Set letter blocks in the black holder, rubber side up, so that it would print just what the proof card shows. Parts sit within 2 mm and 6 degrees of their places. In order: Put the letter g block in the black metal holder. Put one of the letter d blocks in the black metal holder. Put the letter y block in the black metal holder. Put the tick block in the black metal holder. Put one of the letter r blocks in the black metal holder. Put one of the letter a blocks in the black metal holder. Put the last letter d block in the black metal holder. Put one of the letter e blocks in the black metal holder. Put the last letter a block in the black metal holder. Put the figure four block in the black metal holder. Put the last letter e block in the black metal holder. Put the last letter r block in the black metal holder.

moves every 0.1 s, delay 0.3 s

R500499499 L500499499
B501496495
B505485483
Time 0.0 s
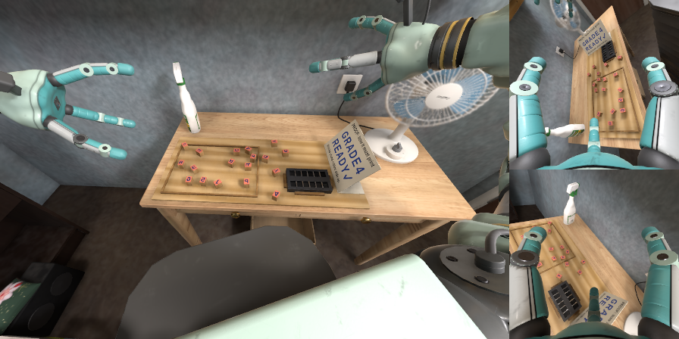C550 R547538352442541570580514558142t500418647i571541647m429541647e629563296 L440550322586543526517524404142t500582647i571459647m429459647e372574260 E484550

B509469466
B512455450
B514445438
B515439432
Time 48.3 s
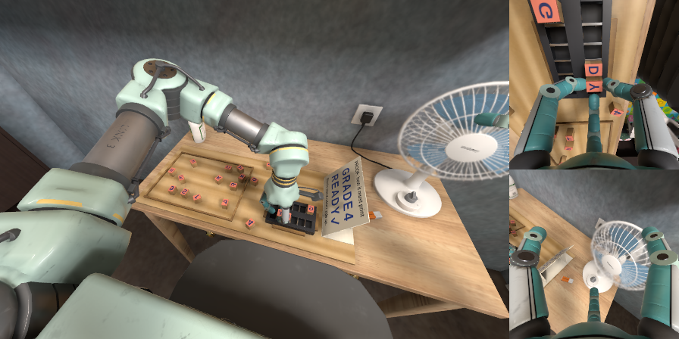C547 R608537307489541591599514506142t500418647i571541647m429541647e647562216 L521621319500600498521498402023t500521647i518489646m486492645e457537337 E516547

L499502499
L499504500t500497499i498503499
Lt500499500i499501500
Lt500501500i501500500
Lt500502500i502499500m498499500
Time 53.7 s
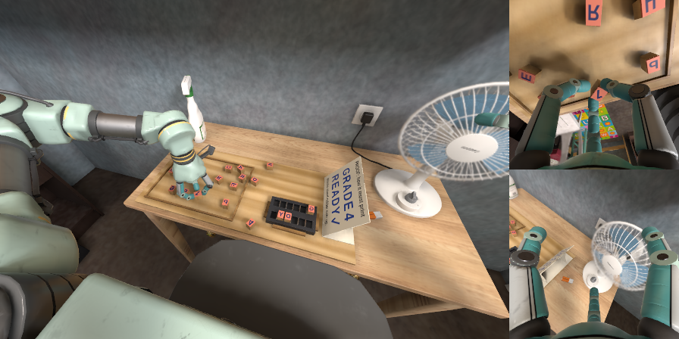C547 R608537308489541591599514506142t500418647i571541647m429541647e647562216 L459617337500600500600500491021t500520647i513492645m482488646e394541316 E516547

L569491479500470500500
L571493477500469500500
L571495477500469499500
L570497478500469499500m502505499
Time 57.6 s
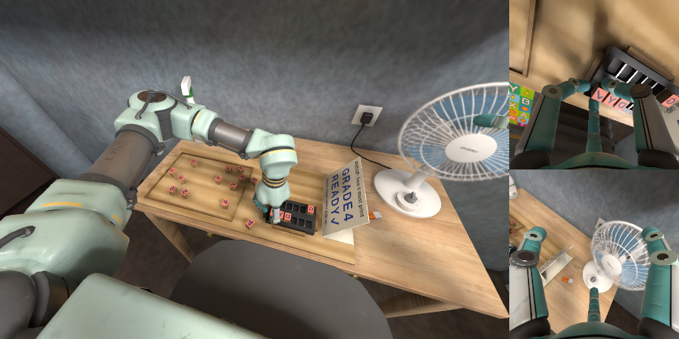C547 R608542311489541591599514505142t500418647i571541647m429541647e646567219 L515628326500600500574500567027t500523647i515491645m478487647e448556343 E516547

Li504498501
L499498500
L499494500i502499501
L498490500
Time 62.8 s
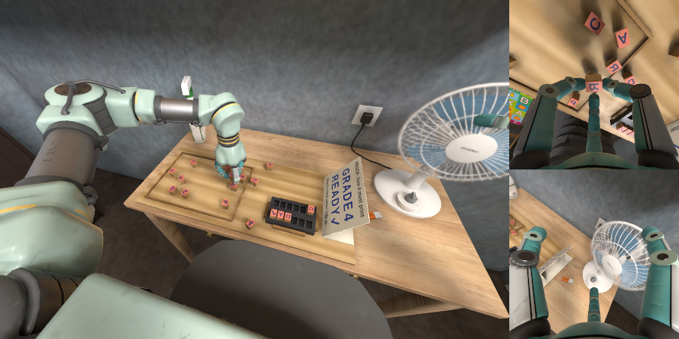C547 R608542311489541591599514505142t500418647i571541647m429541647e646567219 L489619352500600501575500566023t500521647i518489646m486492645e421547337 E516547

L548496477500558500500
L548496477499558499500
L548497477499558499500
L548498478500557499500
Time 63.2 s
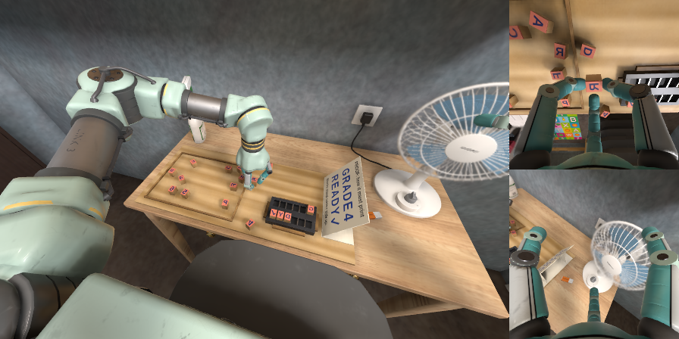C547 R608542311489541591599514505142t500418647i571541647m429541647e646567219 L506617345499600501600500503023t500521647i518489646m486492645e437543341 E516547

L548499477500557499500
L547500478500557500500
L542500480500552500500
L536501483500545500500
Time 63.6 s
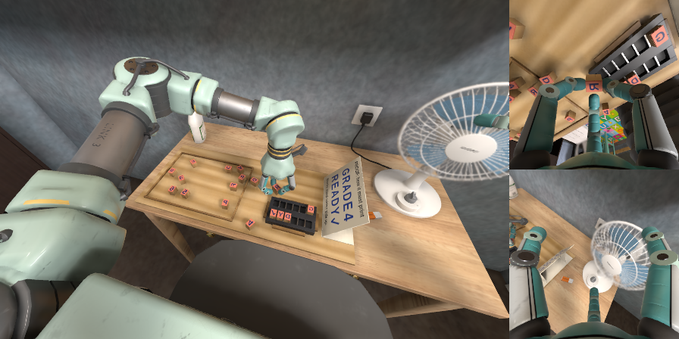C547 R608542311489541591599514505142t500418647i571541647m429541647e646567219 L523617337500600500580500440023t500521647i518489646m486492645e454540341 E516547

L527503486500534499500
L520506490500525499500
L511511493500514499500
L505514497500507499500
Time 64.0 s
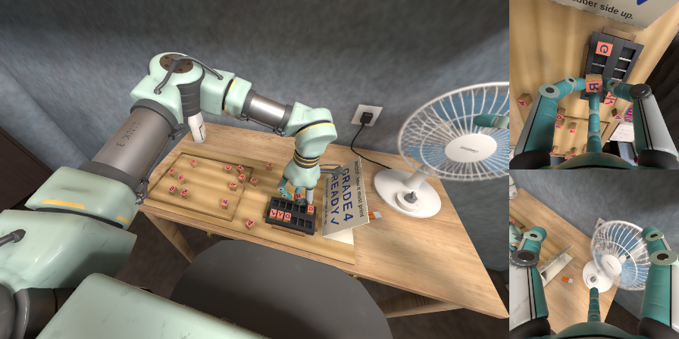C547 R608542311489541591599514505142t500418647i571541647m429541647e646567219 L536618331500600500535500406023t500521647i518489646m486492645e469539340 E516547

L500514499
L499511499
L498506499
hold
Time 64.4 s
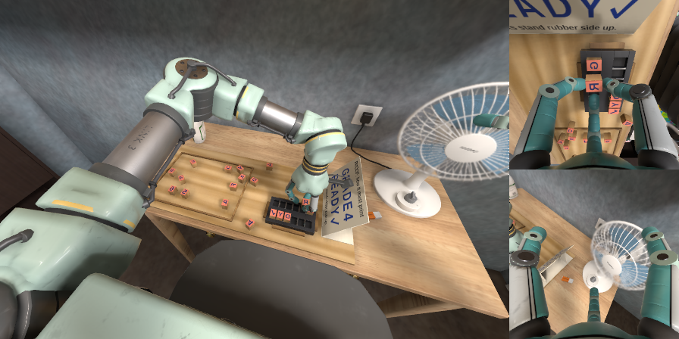C547 R608542311489541591599514505142t500418647i571541647m429541647e646567219 L539622330500600500523500403023t500521647i518489646m486492645e472542339 E516547

L499500499
hold
hold
L499500500499501500500
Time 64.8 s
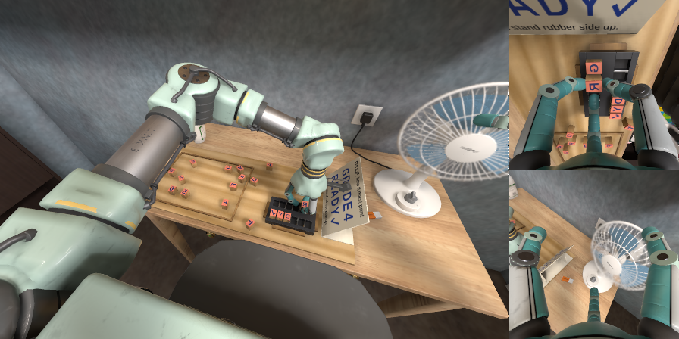C547 R608542311489541591599514505142t500418647i571541647m429541647e646567219 L539624330501600500523500403023t500521647i518489646m486492645e472543339 E516547

L499502500497502501500
L499503500
L499504500
L498504499
L498504499
hold
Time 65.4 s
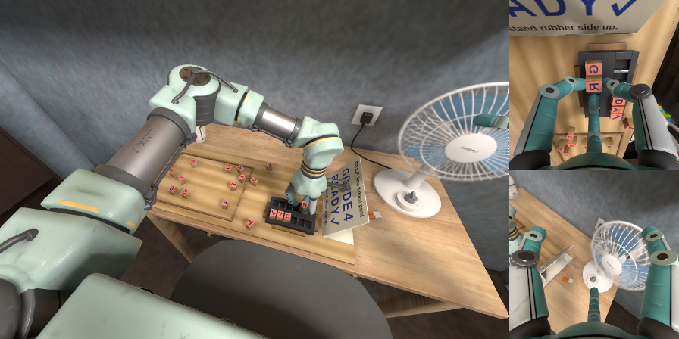C547 R608542311489541591599514505142t500418647i571541647m429541647e646567219 L539625330500600497521497402023t500521647i518489646m486492645e473544340 E516547

hold
hold
hold
L499499499
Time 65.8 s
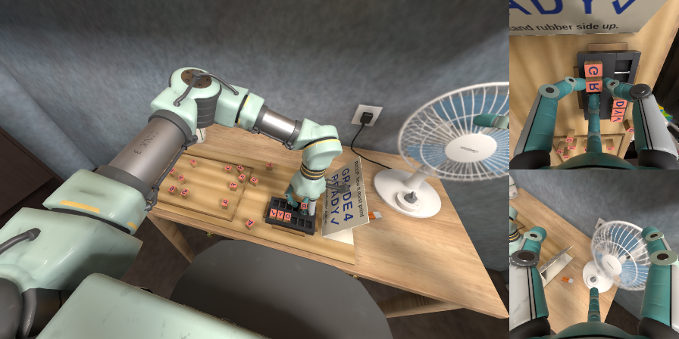C547 R608542311489541591599514505142t500418647i571541647m429541647e646567219 L539627330500600497521497402023t500521647i518489646m486492645e473545340 E516547

hold
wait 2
L498501499
L498503499i499502500
Lt500499500i500501500
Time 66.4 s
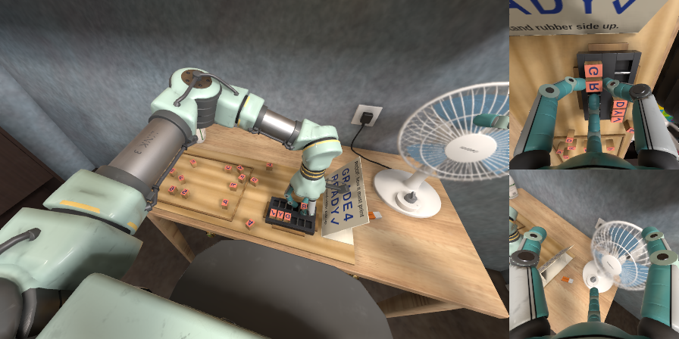C547 R608542311489541591599514505142t500418647i571541647m429541647e646567219 L539627330500600497521497402023t500521647i518489646m486492645e473545340 E516547

Lt500501500i501500500m499500500
Lt500503500i502499499m498499500
Lt500504499i503499499m496498500
L499499499t500503500i502499500
